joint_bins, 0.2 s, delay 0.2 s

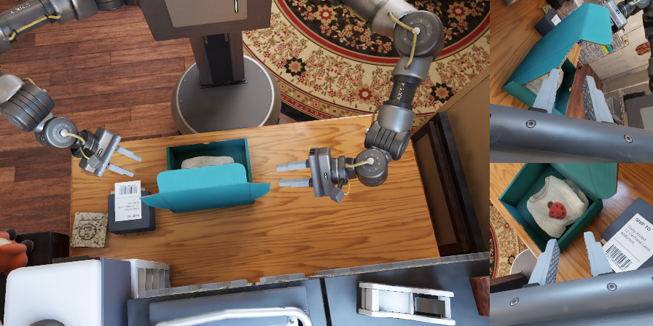R joints 114 59 -107 114 -49 19 -79, 541 -249 203, 22 58 -79, 82 -54 -18, 34. L joints 106 37 -129 77 20 59 -44, 630 137 250, -13 -94 -32, -77 -11 63, 32. Torso joints 628. Base. Camera 862 39 1160, -29 1 -96, 12 99 -3

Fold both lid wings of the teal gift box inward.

124 123 126 104 134 152 97 65 135 124 118 129 127 125 106 73 128 128 128 128
